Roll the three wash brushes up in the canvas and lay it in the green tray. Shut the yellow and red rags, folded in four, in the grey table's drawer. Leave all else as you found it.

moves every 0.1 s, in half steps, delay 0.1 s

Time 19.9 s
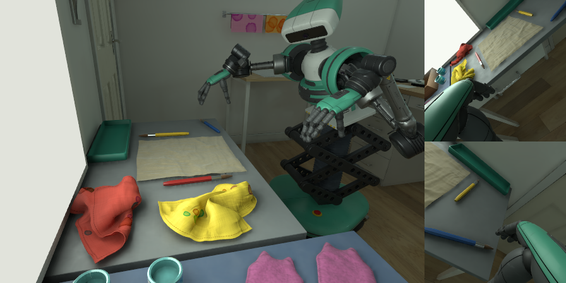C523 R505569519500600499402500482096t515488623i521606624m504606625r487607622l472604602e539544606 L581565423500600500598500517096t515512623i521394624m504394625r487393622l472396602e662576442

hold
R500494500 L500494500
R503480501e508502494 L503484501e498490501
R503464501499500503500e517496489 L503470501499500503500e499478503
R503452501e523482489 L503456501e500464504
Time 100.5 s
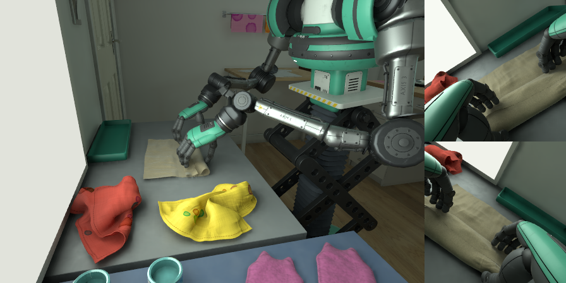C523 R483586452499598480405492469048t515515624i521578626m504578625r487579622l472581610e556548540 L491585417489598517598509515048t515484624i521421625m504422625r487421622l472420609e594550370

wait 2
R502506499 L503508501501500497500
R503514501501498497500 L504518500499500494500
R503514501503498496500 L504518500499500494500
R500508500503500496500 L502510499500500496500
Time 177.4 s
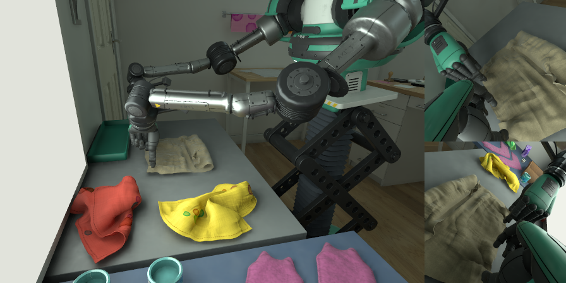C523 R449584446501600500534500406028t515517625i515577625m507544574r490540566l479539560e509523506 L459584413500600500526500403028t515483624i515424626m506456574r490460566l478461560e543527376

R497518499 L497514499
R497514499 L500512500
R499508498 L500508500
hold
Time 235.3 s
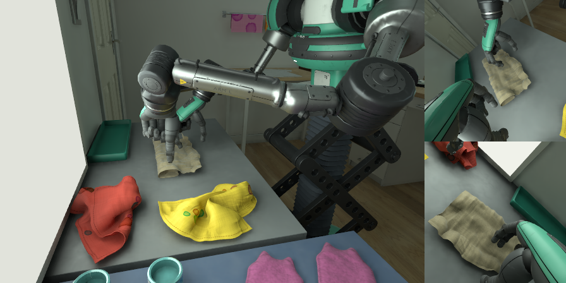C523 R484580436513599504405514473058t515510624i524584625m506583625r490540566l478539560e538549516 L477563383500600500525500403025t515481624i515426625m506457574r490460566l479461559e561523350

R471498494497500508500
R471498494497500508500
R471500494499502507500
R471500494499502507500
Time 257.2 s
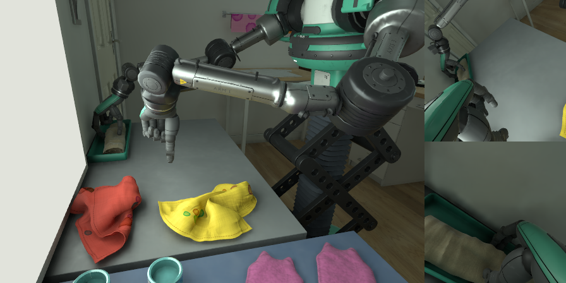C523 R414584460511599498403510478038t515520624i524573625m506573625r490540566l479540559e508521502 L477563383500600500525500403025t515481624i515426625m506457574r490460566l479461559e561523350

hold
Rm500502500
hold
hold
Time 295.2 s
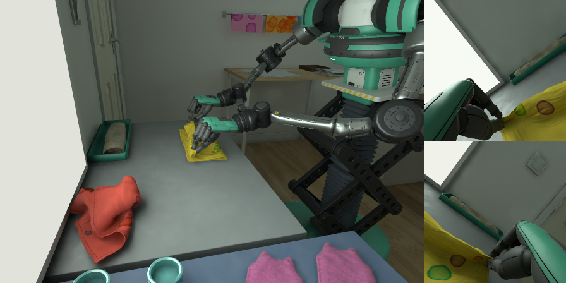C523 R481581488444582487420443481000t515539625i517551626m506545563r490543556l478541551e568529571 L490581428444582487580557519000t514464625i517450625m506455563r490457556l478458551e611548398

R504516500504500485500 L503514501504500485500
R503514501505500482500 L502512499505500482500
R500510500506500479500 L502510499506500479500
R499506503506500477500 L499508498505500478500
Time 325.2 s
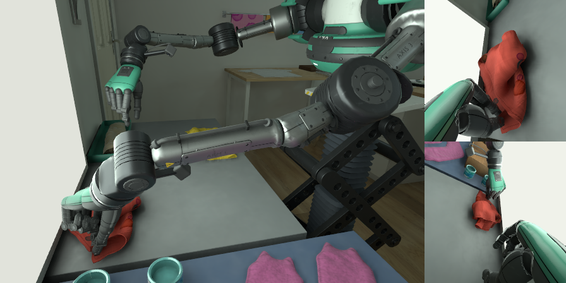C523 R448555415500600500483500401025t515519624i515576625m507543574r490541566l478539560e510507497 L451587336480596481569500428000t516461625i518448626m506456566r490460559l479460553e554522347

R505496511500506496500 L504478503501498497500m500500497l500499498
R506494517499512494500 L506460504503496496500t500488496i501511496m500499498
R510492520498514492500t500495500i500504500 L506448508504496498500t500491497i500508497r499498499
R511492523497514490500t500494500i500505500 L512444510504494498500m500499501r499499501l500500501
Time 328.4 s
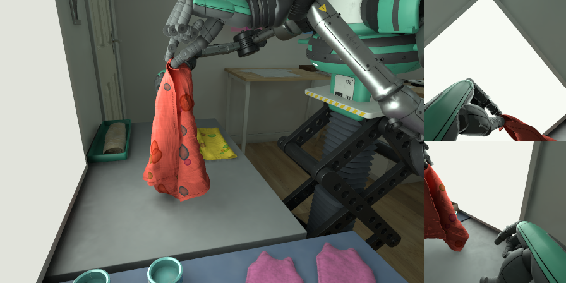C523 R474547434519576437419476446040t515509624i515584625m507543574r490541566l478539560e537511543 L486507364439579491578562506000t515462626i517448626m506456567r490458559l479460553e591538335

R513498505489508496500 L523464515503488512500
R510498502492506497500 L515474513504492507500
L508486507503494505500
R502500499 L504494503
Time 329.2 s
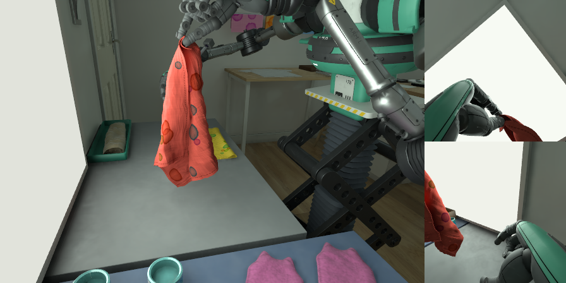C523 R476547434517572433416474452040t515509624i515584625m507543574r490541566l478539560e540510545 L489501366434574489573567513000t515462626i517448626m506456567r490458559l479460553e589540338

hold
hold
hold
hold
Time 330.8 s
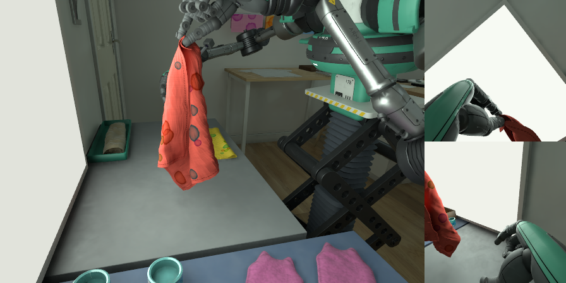C523 R476547434517572433416474452040t515509624i515584625m507543574r490541566l478539560e540510545 L489501366434574489573567513000t515462626i517448626m506456567r490458559l479460553e589540338

hold
hold
hold
hold
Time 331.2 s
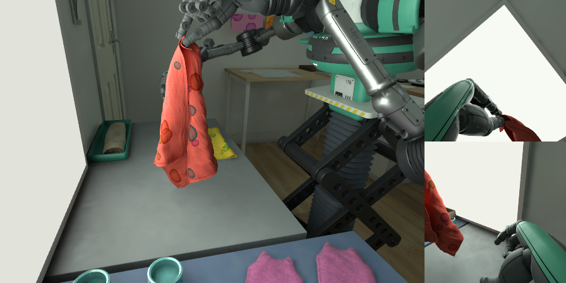C523 R476547434517572433416474452040t515509624i515584625m507543574r490541566l478539560e540510545 L489501366434574489573567513000t515462626i517448626m506456567r490458559l479460553e589540338

hold
hold
hold
hold
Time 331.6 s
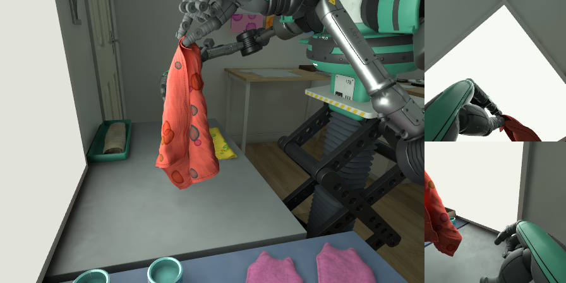C523 R476547434517572433416474452040t515509624i515584625m507543574r490541566l478539560e540510545 L489501366434574489573567513000t515462626i517448626m506456567r490458559l479460553e589540338

hold
hold
hold
hold
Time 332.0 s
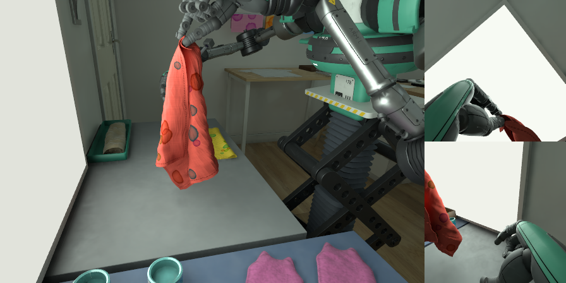C523 R476547434517572433416474452040t515509624i515584625m507543574r490541566l478539560e540510545 L489501366434574489573567513000t515462626i517448626m506456567r490458559l479460553e589540338

hold
hold
hold
hold
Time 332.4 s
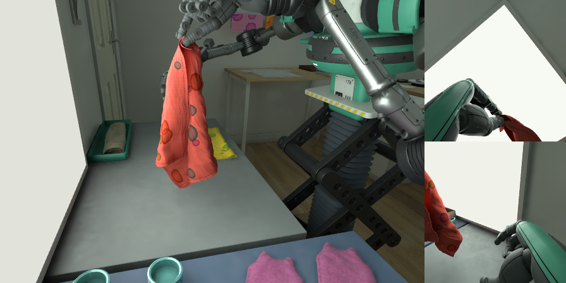C523 R476547434517572433416474452040t515509624i515584625m507543574r490541566l478539560e540510545 L489501366434574489573567513000t515462626i517448626m506456567r490458559l479460553e589540338

hold
hold
hold
hold
hold
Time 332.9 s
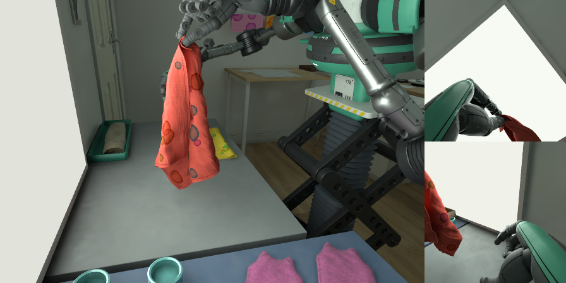C523 R476547434517572433416474452040t515509624i515584625m507543574r490541566l478539560e540510545 L489501366434574489573567513000t515462626i517448626m506456567r490458559l479460553e589540338

hold
hold
hold
hold
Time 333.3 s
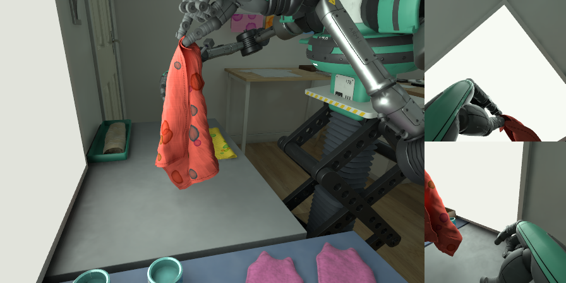C523 R476547434517572433416474452040t515509624i515584625m507543574r490541566l478539560e540510545 L489501366434574489573567513000t515462626i517448626m506456567r490458559l479460553e589540338

hold
hold
R501498493t500505500i500497500
R504498485499500498500t500510500i500491500
R506498472498502496500t500513500i500487500
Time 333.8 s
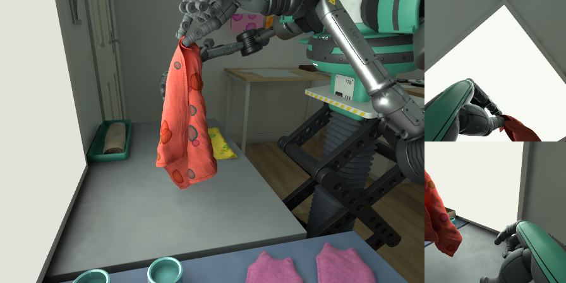C523 R476547433517572433416474452037t515511624i515583625m507543574r490541566l478539560e539511544 L489501366434574489573567513000t515462626i517448626m506456567r490458559l479460553e589540338

R509498460497502495500t500511500i500488500
R510498453497500495500t500509500i500490500
R512498452499500494500t500506500i500496500
R512498452499500494500t500502500i500496500
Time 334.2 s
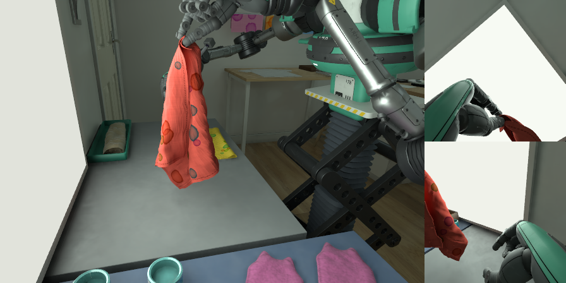C523 R478547425520570431415477452017t515524624i515569625m507543574r490541566l478539560e536514539 L489501366434574489573567513000t515462626i517448626m506456567r490458559l479460553e589540338

R511496450497500495500t500499500i500501500
R511498450497502495500t500502499i500495499m500501499r500500499l501500499
R511498450497502495500t501501500i500499500m500501500r500499500l501500500
R512498452497500495500t500502500i500498500
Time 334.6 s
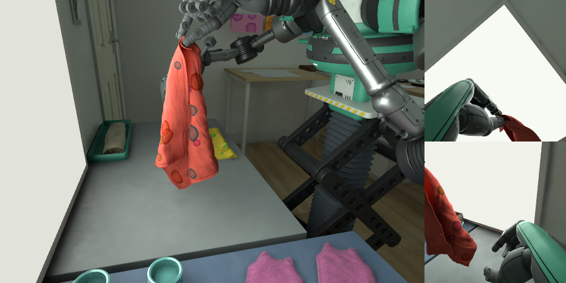C523 R481546413523568430414480453013t515527624i515565625m507544574r490540565l479539559e532519532 L489501366434574489573567513000t515462626i517448626m506456567r490458559l479460553e589540338

R510498453497500495500t501505499i501495499m500500499r500500499l500500499
R512498452499500494500t500500501i499500500m499500500r500501500l500501500
R511498450499502494500t500502500i500498500l500500499
R511498450497502495500t499498501i499503501m500500501r500500501l500500501
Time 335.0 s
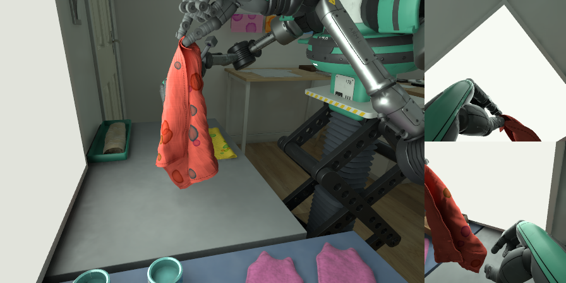C523 R483546404526566429413483453010t515528624i515564625m506544574r490540565l479539559e529524525 L489501366434574489573567513000t515462626i517448626m506456567r490458559l479460553e589540338

R512500452497500495500t500499500
R513504454498500496500
R512510456498500496500e493514463
R514520460e498514468
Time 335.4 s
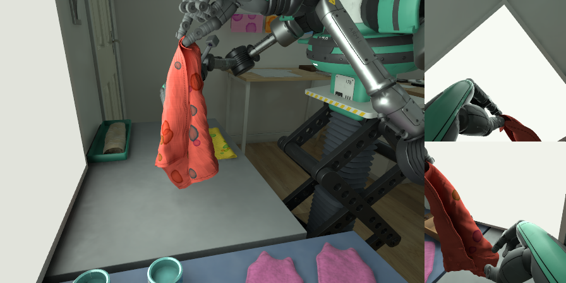C523 R485546393527564428413485454013t515527624i515566625m507544574r490540566l478539560e528528516 L489501366434574489573567513000t515462626i517448626m506456567r490458559l479460553e589540338

R513524467
R510522475
R506514484
R503506492
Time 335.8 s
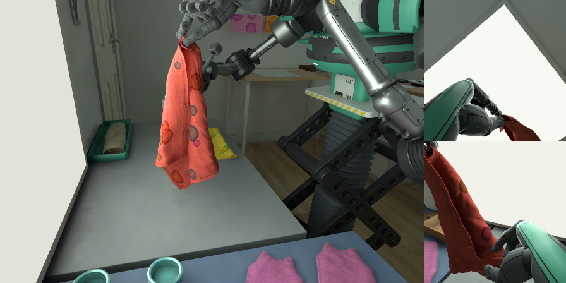C523 R488551387528563428413486453013t515527624i515566625m507544574r490540566l478539560e528531512 L489501366434574489573567513000t515462626i517448626m506456567r490458559l479460553e589540338

hold
hold
hold
R502500499
R503504496
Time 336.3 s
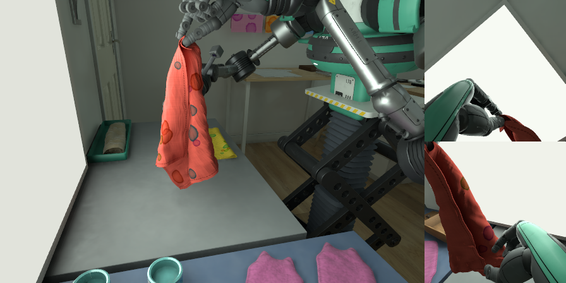C523 R488551386528564428413486454013t515527624i515566625m507544574r490540566l478539560e528531511 L489501366434574489573567513000t515462626i517448626m506456567r490458559l479460553e589540338

R505508493
R505512488
R507514488
R509516487
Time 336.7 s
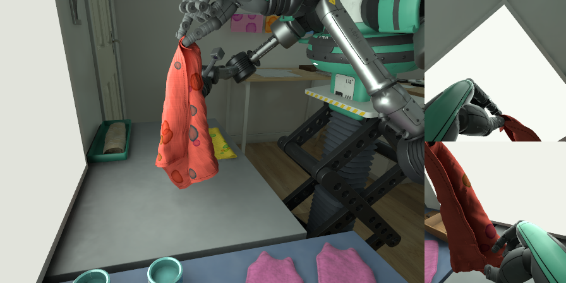C523 R489553384528564428413486453013t515527624i515566625m507544574r490540566l478539560e529533509 L489501366434574489573567513000t515462626i517448626m506456567r490458559l479460553e589540338

R508516485
R506514486
R507514488
R507514488
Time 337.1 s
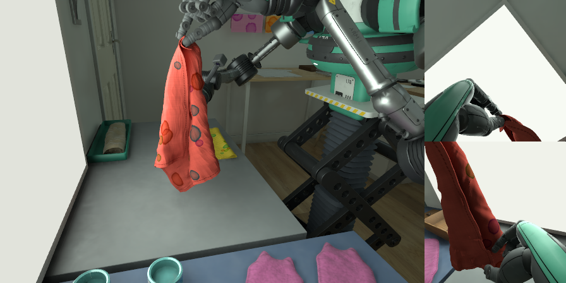C523 R490556382528564428413486453013t515527624i515566625m507544574r490540566l478539560e530535507 L489501366434574489573567513000t515462626i517448626m506456567r490458559l479460553e589540338

R505510491
R502506495
hold
R502500499
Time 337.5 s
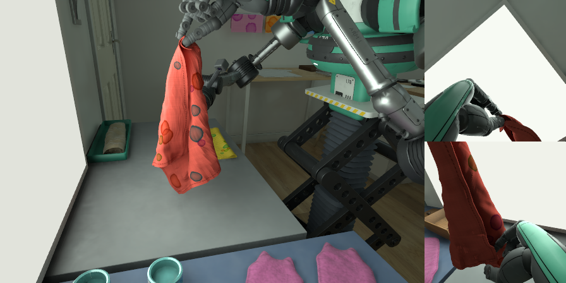C523 R491559380528564428413486454013t515527624i515566625m507544574r490540566l478539560e531536505 L489501366434574489573567513000t515462626i517448626m506456567r490458559l479460553e589540338

hold
hold
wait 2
R502500495
R505500491
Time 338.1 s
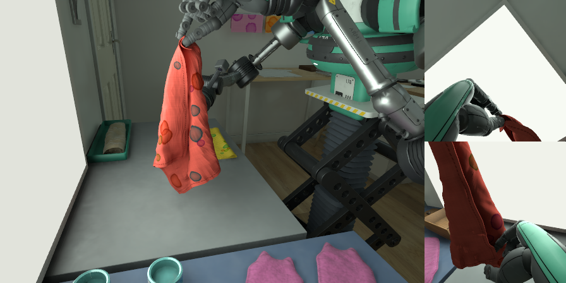C523 R491559380528564428413486454013t515527624i515566625m507544574r490540566l478539560e531536505 L489501366434574489573567513000t515462626i517448626m506456567r490458559l479460553e589540338

R505500491
R503500492
hold
hold
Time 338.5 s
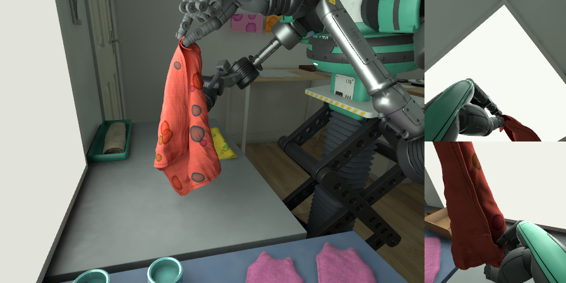C523 R492559378528564428413486453013t515527624i515566625m507544574r490540566l478539560e531536503 L489501366434574489573567513000t515462626i517448626m506456567r490458559l479460553e589540338

hold
Rt500505500i501495500
hold
Rt500505500i500495500
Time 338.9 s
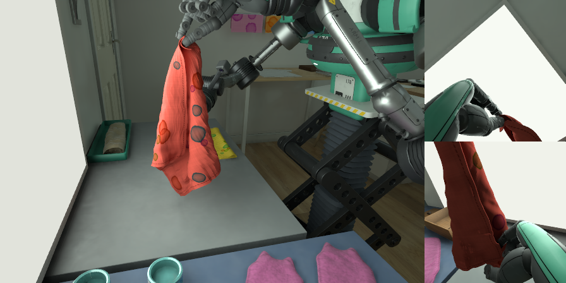C523 R492559378528564428413486454008t515530624i516563626m507544574r490540566l478539560e531536504 L489501366434574489573567513000t515462626i517448626m506456567r490458559l479460553e589540338

Rt500504500i500495500
Rt500504500i500495500
Rt500504500i501494500
Rt500504500i501494500
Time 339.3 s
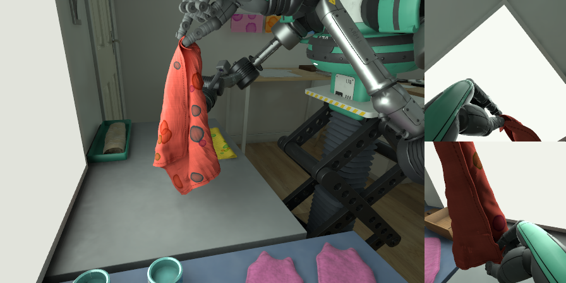C523 R492559378528564428413486454001t515534624i516558626m507544574r490540566l478539560e531536504 L489501366434574489573567513000t515462626i517448626m506456567r490458559l479460553e589540338

Rt500504500i501494500
Rt500504500i501494499
Rt500504500i501494498
Rt500506500i501494498
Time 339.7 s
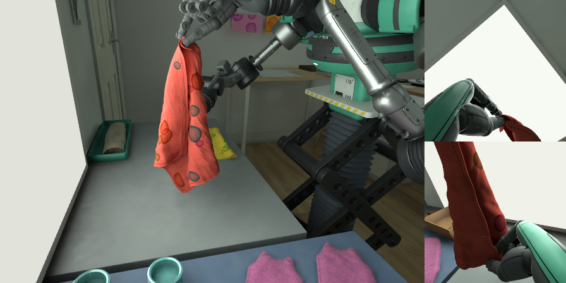C523 R492559378528564428413486454000t515537625i517553626m507544574r490540566l478539560e531536504 L489501366434574489573567513000t515462626i517448626m506456567r490458559l479460553e589540338

hold
Rt500505498i500497499
Rt500509496i501491497m500500498r500500499l500500499
Rt501513495i502487495m500500497r500500497l501500497
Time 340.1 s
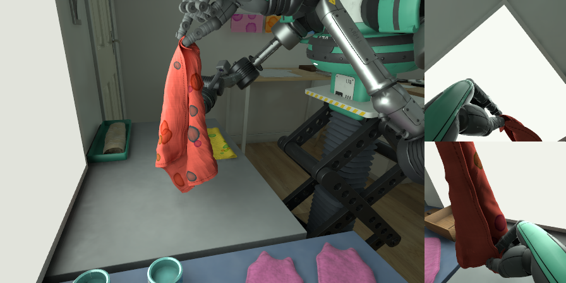C523 R492559378528564428413486454000t515538625i516553626m507544574r490540566l478539560e531536504 L489501366434574489573567513000t515462626i517448626m506456567r490458559l479460553e589540338

Rt501515495i502486495m500500497
Rm500500497r500500497
Rm500500497r500500497l501501497
Rm500500497
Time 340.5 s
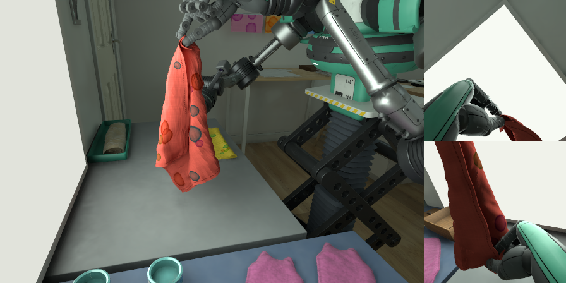C523 R492559378528564428413486454000t515538625i517551626m507544570r490540563l479539557e531536504 L489501366434574489573567513000t515462626i517448626m506456567r490458559l479460553e589540338

Rm500500497r500500497
Rm500500497r500500497l500500498
Rm500500497l500500498
Rm500500497r500501497l500500498
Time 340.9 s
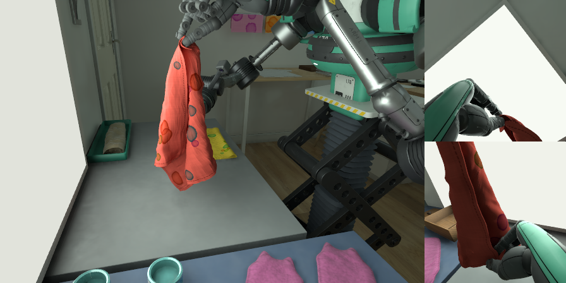C523 R492559378528564428413486454000t515538625i517551626m507544567r490540559l479540554e531536504 L489501366434574489573567513000t515462626i517448626m506456567r490458559l479460553e589540338

Rm500500497l500501498
Rm500501498
Rm500501498r500501499
Rl500501499
Rr499501499
Rr499501499
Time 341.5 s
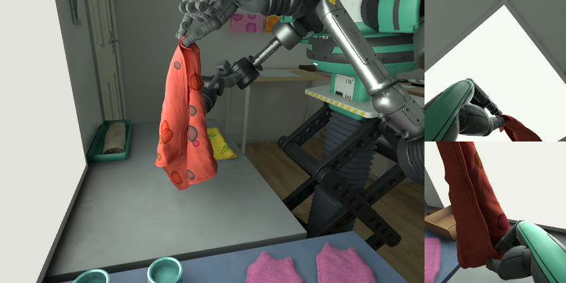C523 R492559378528564428413486454000t515538625i517551626m507545563r490542556l478542551e531536504 L489501366434574489573567513000t515462626i517448626m506456567r490458559l479460553e589540338

Rr499501499
R499498503
R499496507504502503500 L500500500
R495492513505504506500r500501500 L499502498499500498500
R493486526509506509500 L500502496
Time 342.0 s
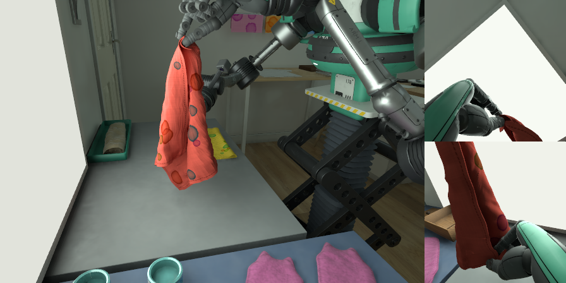C523 R492558379526566429412485454000t515538625i517551626m507545563r490543556l478542551e531537504 L489501366434575489573567513000t515462626i517448626m506456567r490458559l479460553e589540338

R488482535511506513500 L502502495500500496500
R488480539513508514500 L502504495
R486480540513508514500 L501504493500498496500
R488478539513508514500 L501504493500498496500
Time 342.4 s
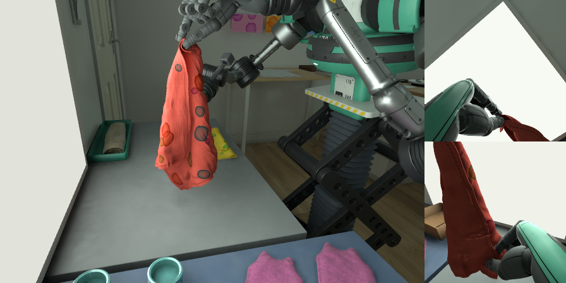C523 R489555387516573434411481458000t515538625i517551626m507545562r490543556l478542551e532536509 L490502365437576488575565513000t515462626i517448626m506456567r490458559l479460553e589540337

R486476540513508514500 L500504496
R488476539513508514500e494486525 L500504496501500497500
R490474538514508515500e494484523 L501506493500500496500
R491470536514510515500 L501508493500498496500
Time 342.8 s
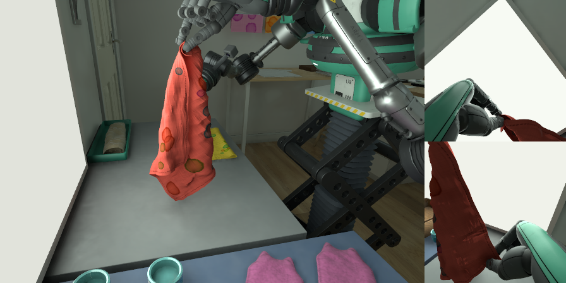C523 R486550396504581441411476461000t515538625i517551626m507545562r490543556l478542551e532533514 L490504363439578488577562514000t515462626i517448626m506456567r490458559l479460553e589539336

R490468534513510514500 L501508493501498497500
R490468534515510513500 L502508495503498496500
R492468533515510513500 L501508493502500495500
R491466531514510515500 L501508493500500496500
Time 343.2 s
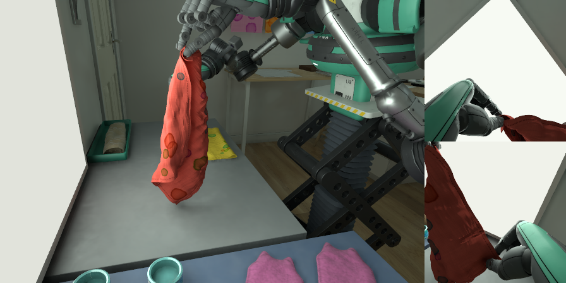C523 R483543403491586450411471465000t515538625i517551626m507545562r490543556l478542551e531531517 L490505362441580488578560515000t515462626i517448626m506456567r490458559l479460553e590539336

R492466529514510515500 L501510493500498496500
R492464524515510513500 L501512493
R493462521515512513500 L499512494501498497500
R495460518515512513500 L501512493500500496500
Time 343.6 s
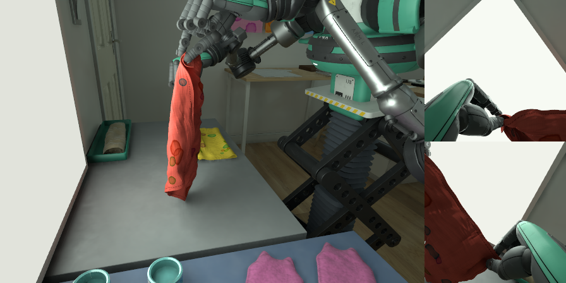C523 R481535410477590462412465469000t515538625i517551626m507545562r490543556l478542551e528528517 L490508360443582488580558516000t515462626i517448626m506456567r490458559l479460553e591539336

R496460515515512513500 L501512493502500495500
R494460514515512513500e476480483 L501512493
R495462512515512513500 L502512495501498497500
R495462509515512513500 L502514495500498496500
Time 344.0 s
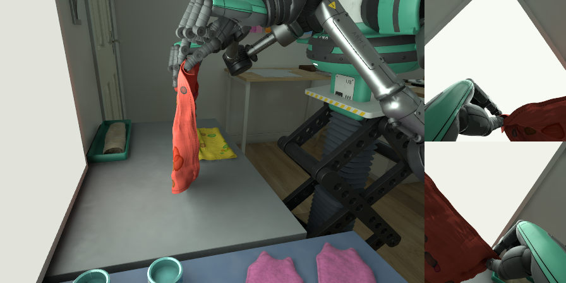C523 R479528413468591472412460472000t515538625i517551626m507545562r490543556l478542551e524525514 L490511359446583488581556517000t515461626i517448626m506456567r490458559l479460553e592540336

R496464506515514513500 L501514493500498496500
R497466504515514513500 L501514493500498496500
R498468501514514511500 L501514493
R498470496514514511500 L499516494503500496500
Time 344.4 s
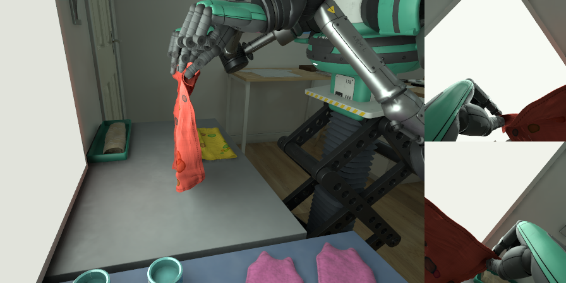C523 R478521414458590486414456477000t515538625i517551626m507545562r490543556l478542551e520522507 L490514358448585488583553518000t515461626i517448626m506456567r490458559l479460553e594540336

R497470495514514511500 L501516493502500495500
R498472496514512511500 L501516493
R498474496514512511500 L500514496501498497500
R499480498511508508500 L501508497501498497500
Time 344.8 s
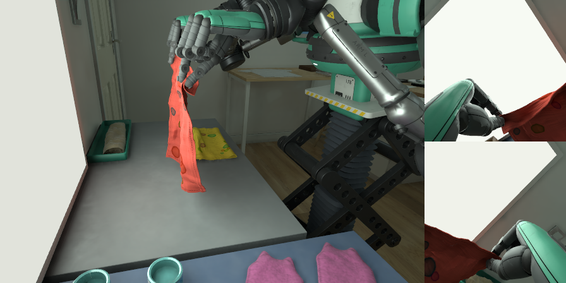C523 R477515414450587499415451480000t515538625i517551626m507545562r490543556l478542551e516519499 L490517356451586488584551519000t515461626i517448626m506456567r490458559l479460553e595540336

R499488498506506504500 L501504497
L500502500
hold
hold
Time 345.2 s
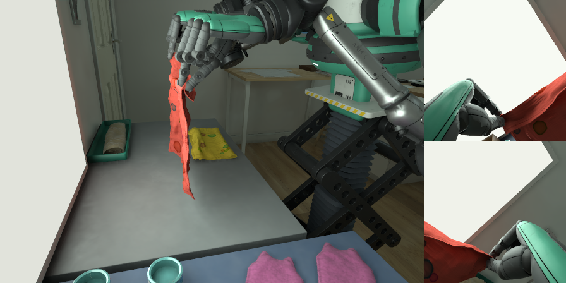C523 R477514414449586503415450481000t515538625i517551626m507545562r490543556l478542551e515517497 L490518356451587488584550519000t515461626i517448626m506456567r490458559l479460553e595540336

hold
hold
hold
hold
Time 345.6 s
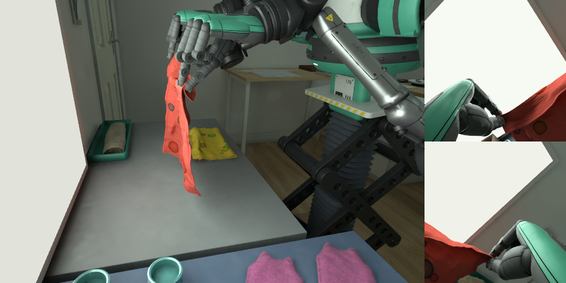C523 R477514414449586503415450480000t515538625i517551626m507545562r490543556l478542551e515517497 L490518356451587488584550519000t515461626i517448626m506456567r490458559l479460553e595540336

hold
hold
hold
hold
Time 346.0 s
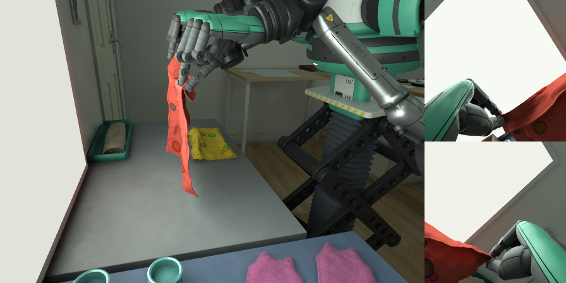C523 R477514414449586503415450480000t515538625i517551626m507545562r490543556l478542551e515517497 L490518356451587488584550519000t515461626i517448626m506456567r490458559l479460553e595540336

R500498500
hold
hold
hold
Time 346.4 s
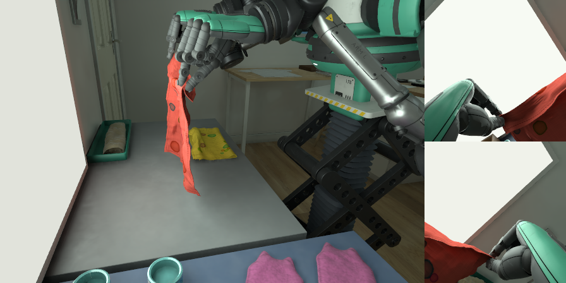C523 R477514414449586503415450480000t515538625i517551626m507545562r490543556l478542551e515517497 L490518356451587488584550519000t515461626i517448626m506456567r490458559l479460553e595540336

hold
hold
hold
hold
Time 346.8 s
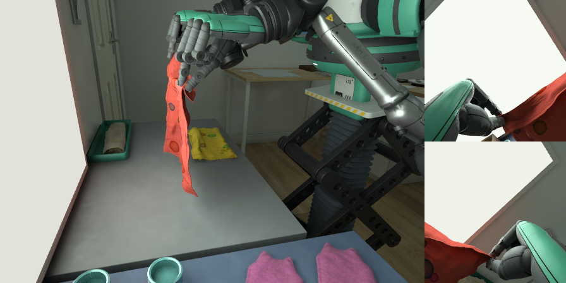C523 R477514414449586503415450480000t515538625i517551626m507545562r490543556l478542551e515517497 L490518356451587488584550519000t515461626i517448626m506456567r490458559l479460553e595540336

hold
hold
hold
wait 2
R499500503 L498500501 B499501500
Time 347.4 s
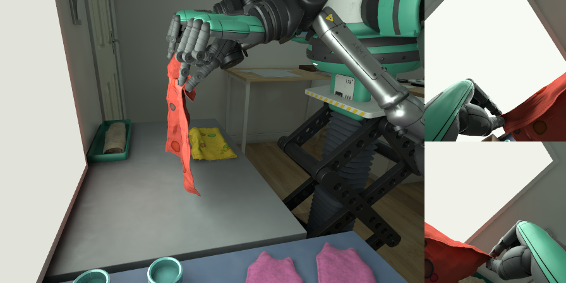C523 R477514414449586503415450480000t515538625i517551626m507545562r490543556l478542551e515517497 L490518356451587488584550519000t515461626i517448626m506456567r490458559l479460553e595540336

R497500504 L496500502 B499502500
R495498504 L495498504 B498503500
R493498504 L494498505 B497503500
R490500507 L492498506 B496504500
